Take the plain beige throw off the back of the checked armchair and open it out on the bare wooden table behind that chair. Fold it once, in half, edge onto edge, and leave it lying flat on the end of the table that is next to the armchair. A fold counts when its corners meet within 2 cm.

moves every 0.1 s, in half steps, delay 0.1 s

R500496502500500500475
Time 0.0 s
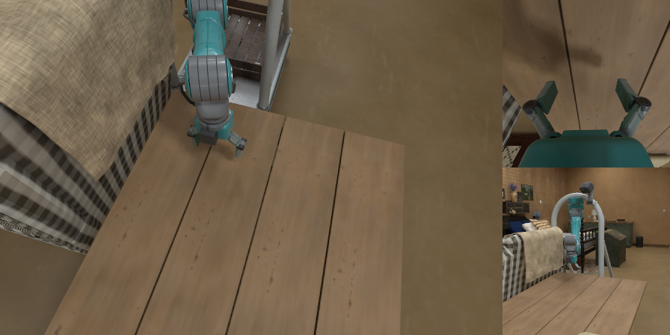C563 R485643341500600500596500473096

R482490503493488512500
R456480505480472529474
R437476507481462541500
R431476511494458548500
R429478511508458551500
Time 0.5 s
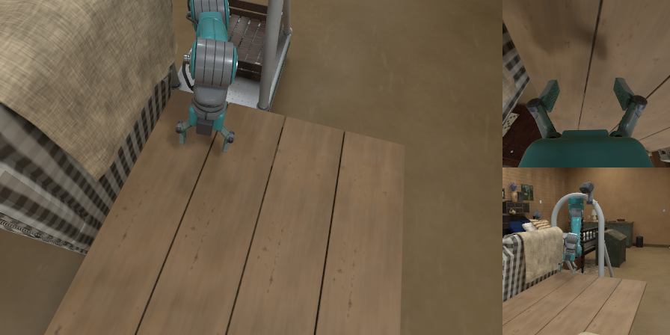C563 R474640341479597488598520494083

R431482511518462551500
R433488511526464552500
R435490511534466551500
R437494511541470547500
R439498512547474546500
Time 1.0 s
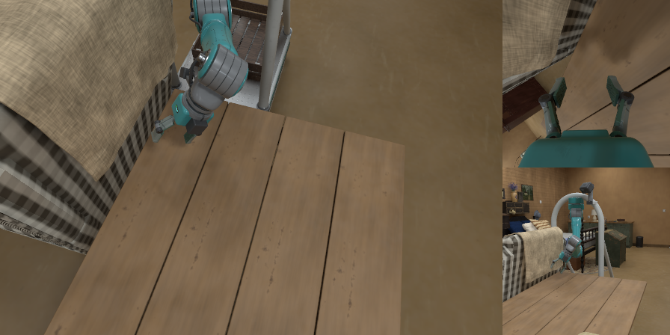C563 R456636344441581494574557536070

R441502510551476544500
R445504510553478540500
R447506510557480536500
R451508510560482535500
R455510509560484531500
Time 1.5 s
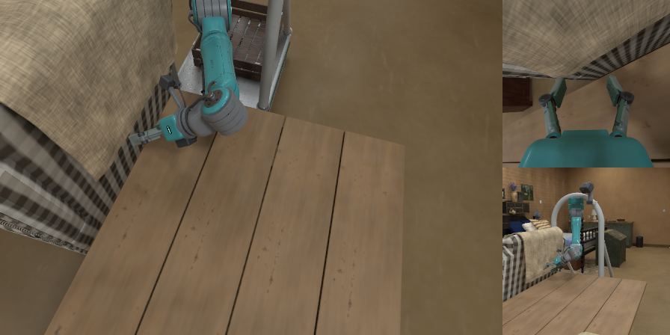C563 R441638346415552513541548577070

R457510509562486529500
R457512509562488529500
R459514507562490527500
R471508506547494518500
R488502505520498507500
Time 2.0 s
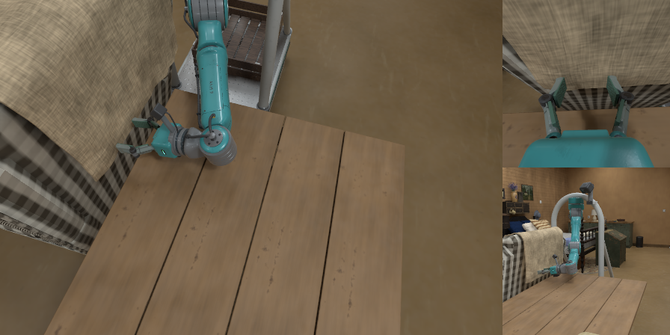C563 R429642348404516523524504597070

hold
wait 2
R500496502500500500500
hold
R500494504
hold
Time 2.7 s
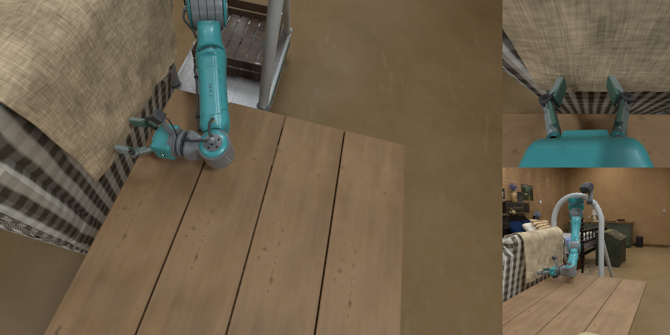C563 R429642348404514523523500597070

hold
R496498504
R475504508
R455510515
R449512516
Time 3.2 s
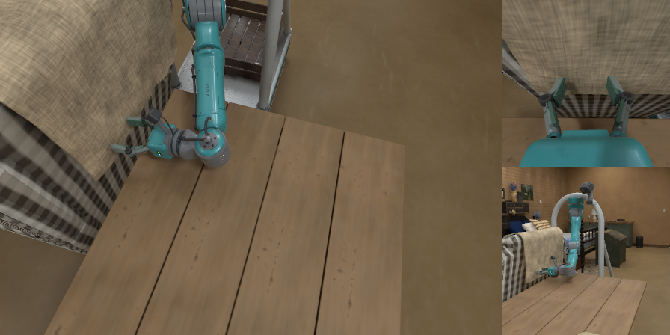C563 R425643349404514523523500597070

R453508517
R457502515
R461500513
R469492510
R475486508
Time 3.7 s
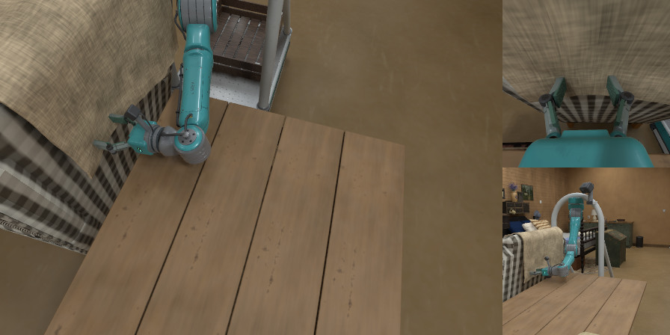C563 R413645352404514523524500597070

R485474507
R496466504500500500493
R500466502
R500474502500500500490
R502482502500500500490
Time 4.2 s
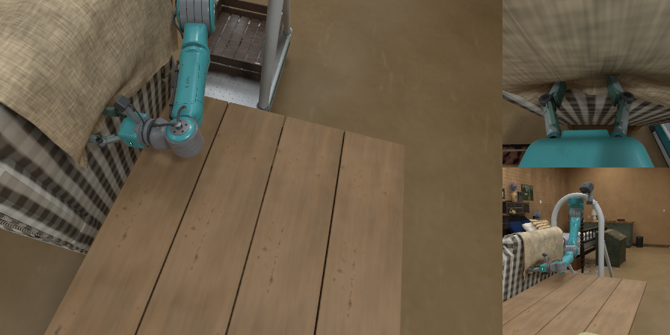C563 R411638353404514523523500597070

R502488502500500502490
R502492502500500502490
R502492502500500500490
R502492502500500500490
R500492502500500500490
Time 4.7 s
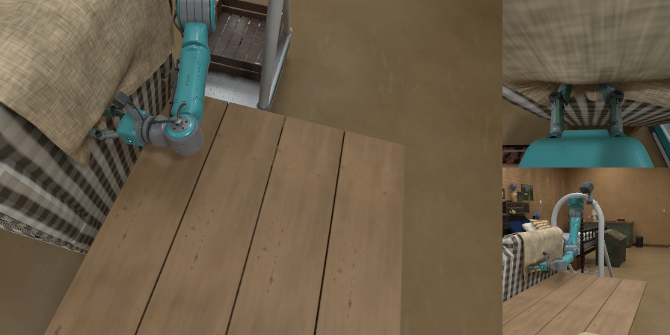C563 R411636353404514523524500597048

R500492502500500500490
R502490502500500500490
R502490500500500500490
R502492500498500500490
R500492502498500500490
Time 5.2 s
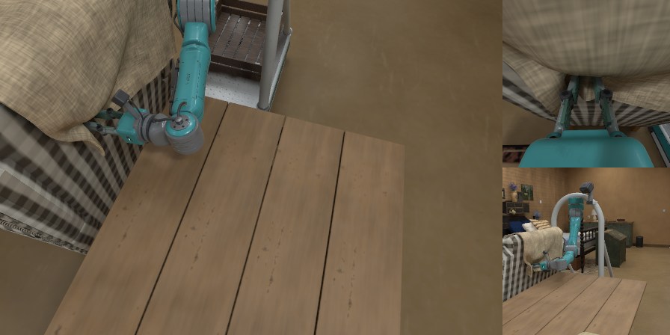C563 R412634353404514523524500597022

R500490502500500500490
R502492502500500500493
R504492502500500500495
R502494502
hold
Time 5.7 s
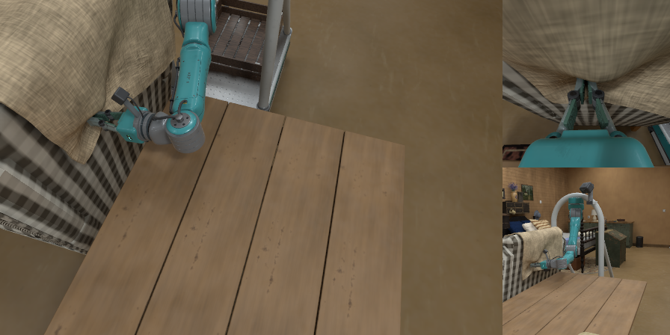C563 R412633353404514523524500597005

hold
hold
hold
R521488488497500490500
R544478471495500482500
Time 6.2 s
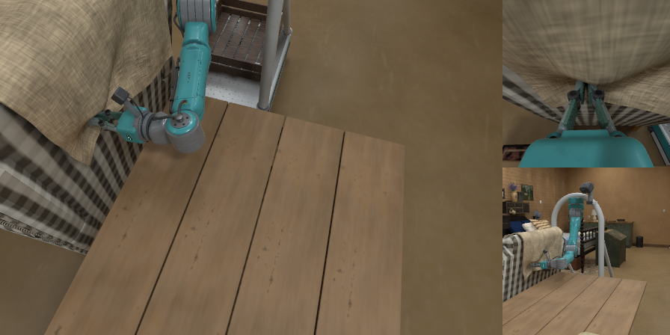C563 R412633353404515523524500597005

R553468466494498479500
R549466464494498477500
R549460462494498477500
R547454457494498479500
R545446455493496481500
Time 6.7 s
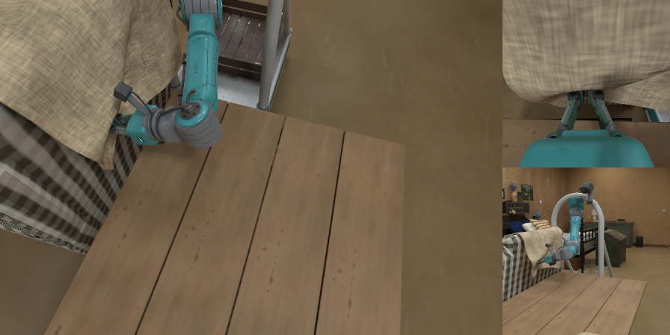C563 R426624342409535521522501598005

R544438453491494481500
R544434451489494481500
R544432449491494481500
R546434447489494483500
R546438447487492483500
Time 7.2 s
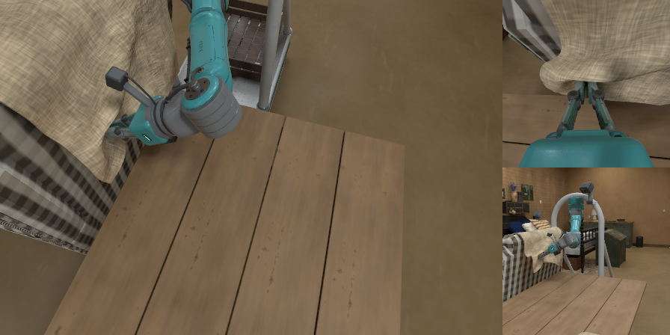C563 R439607328415551513518505598005

R544442447487488481500
R546446447485486481500
R548454445481484483500
R548460443479482482500
R548466443477480482500
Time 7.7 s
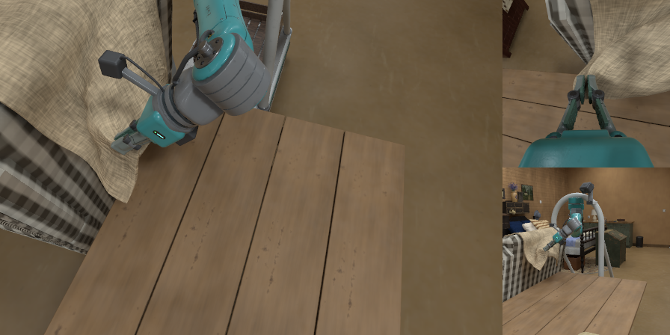C563 R452594312424565495508516598005

R550468444475478484500
R550470442473478484500
R550468442473478484500
R548472445475478484500
R548478449477478484500
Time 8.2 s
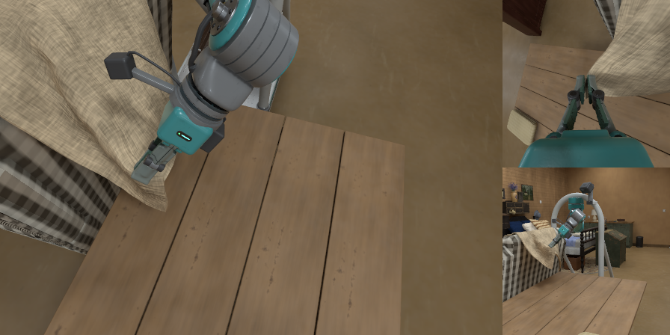C563 R466586296438571467494538592005

R548482453477480484500
R547486457477482484500
R543494463479484486500
R540500469481484487500
R542504473483486489500
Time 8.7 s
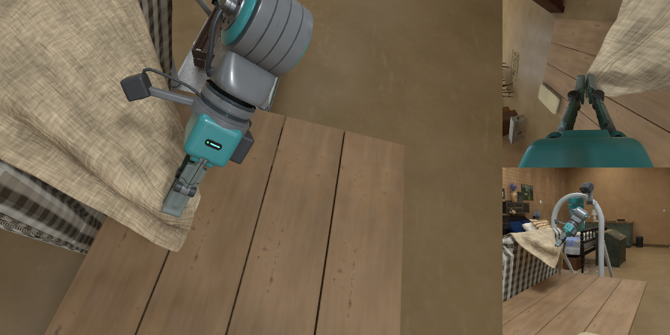C563 R479583283455569444485556581005

R540508475485488489500
R534514478487488489500
R521520484489490489500
R509528489491492491500
R494536494495496492500
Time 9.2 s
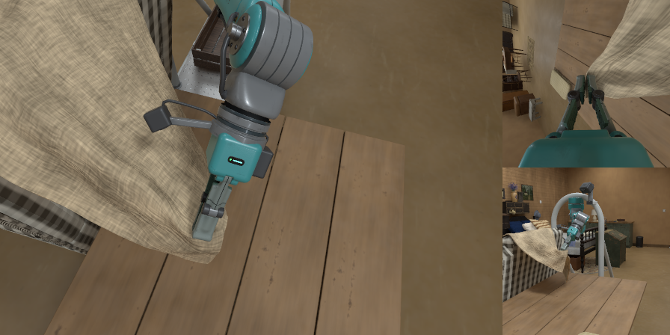C563 R487588277468566432484567573004

R476552500
R462558505502500496500
R451568510506502494500
R445570512506504494500
R443574516508506497500
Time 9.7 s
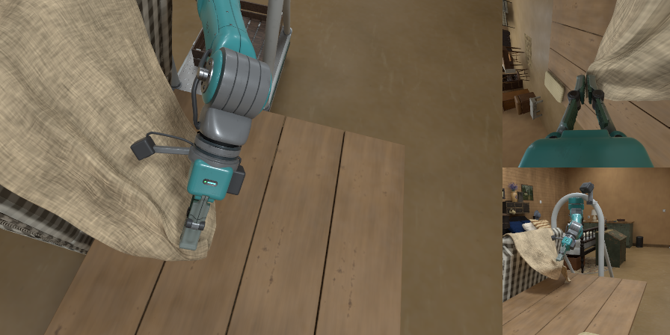C563 R479604277471569433487566574004

R444570520508506497500
R446568522510506499500
R446568524510508499500
R450564526510508497500
R448564530510506497500
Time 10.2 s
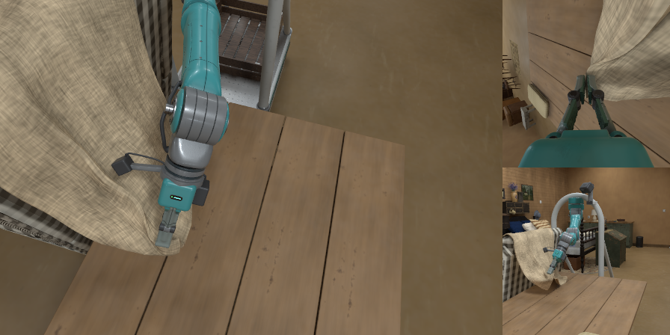C563 R464625282469575442494559580004

R449558532512506499500
R453554533512508499500
R453546533512510501500
R453542535514510501500
R457532537514508503500
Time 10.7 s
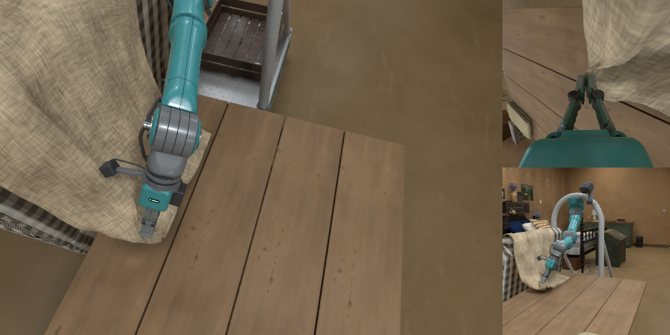C563 R450640291465581453500550587004

R457530537514508503500
R457528537514510503500
R461524535514510503500
R476514524
R491502511
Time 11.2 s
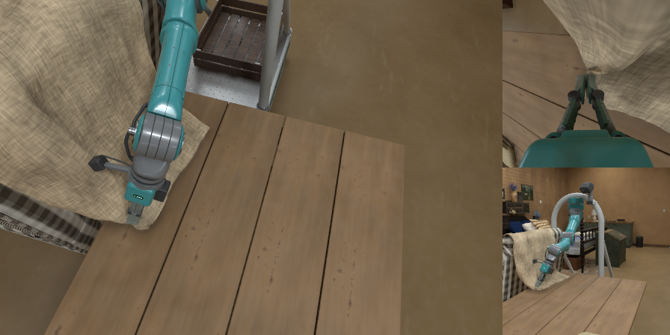C563 R440649299460585466506539592004

hold
hold
hold
hold
hold
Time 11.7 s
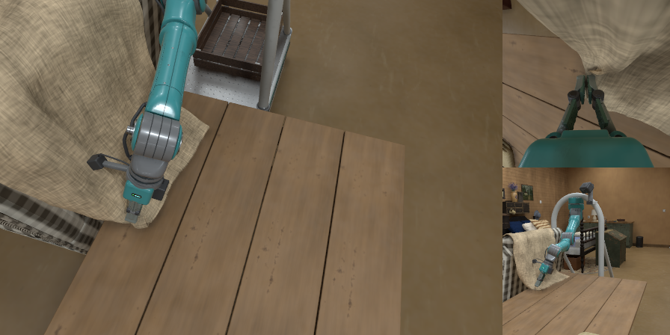C563 R439649300460585467506539592004

hold
hold
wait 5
R508476501
R514454499
R520446495
